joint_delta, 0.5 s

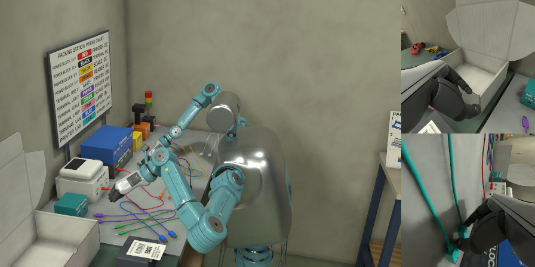R joints -31 134 21 118 -37 -11 87, 597 -217 13, 70 -7 -71, 10 100 0, 16, tips 14 25 125, 15 68 125, 6 44 74. L joints 152 92 -98 135 71 -95 109, 478 401 213, 50 -28 -82, -50 -86 0, 14, tips 15 -26 124, 15 -68 126, 7 -43 74. Torso joints 144. Base. Camera -7 1522 974, 17 -90 -40, -98 -20 4

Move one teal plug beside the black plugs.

R500500500500500500500491t501506500i500495500m500500500 L500500500500500500500501t500500500i501500500m500500500
